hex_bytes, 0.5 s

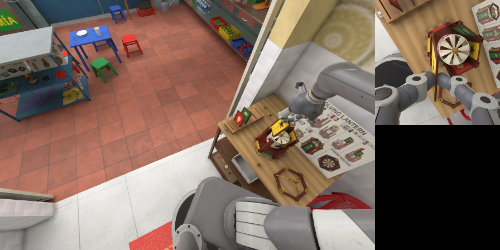R 474 581 377, 9 99 11, 100 -9 -1, 0, tips 0 -14 175, 30 98 175, 0 7 178, -30 101 174. Base. Camera 924, 0 86 51, 100 1 0

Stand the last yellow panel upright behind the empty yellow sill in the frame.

7EB7FD85A800800800FF2800800800800800800800800800800800800800800800
